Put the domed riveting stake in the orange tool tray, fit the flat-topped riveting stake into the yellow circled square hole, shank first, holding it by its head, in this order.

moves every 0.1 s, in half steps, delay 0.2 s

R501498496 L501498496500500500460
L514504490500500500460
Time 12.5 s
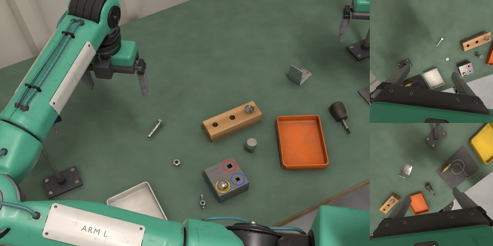C555 R590697442501600500598499483110e656654377 L446688406500600501599500484110e413648319

L533512477500500500460
L551520466500500500468
L561526461
L569532455
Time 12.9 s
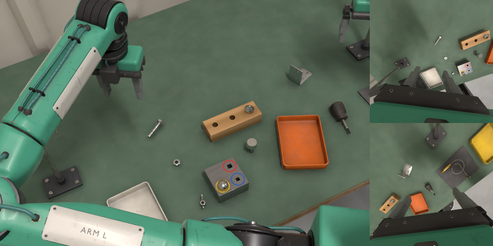C555 R590697442501600500598499483110e656654377 L452691402500600501599500484046e413650319

R503498499 L574534453
L579534452
L579534450
L577536449
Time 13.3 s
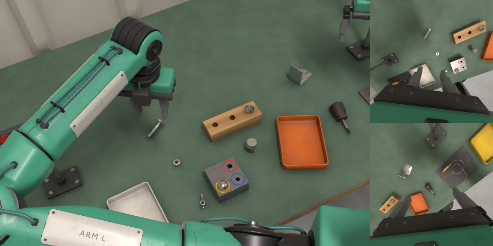C555 R590697442501600500598499483110e656654377 L469699393500600501599501484046e412651319

L577538451498500499500
L576542453
L573548456
L568554459
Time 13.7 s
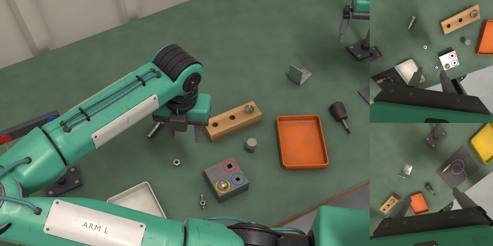C555 R590697442501600500598499483110e656654377 L483707384499600500599501484046e414648321

L560560463
L550564470
L534564479
L521556488
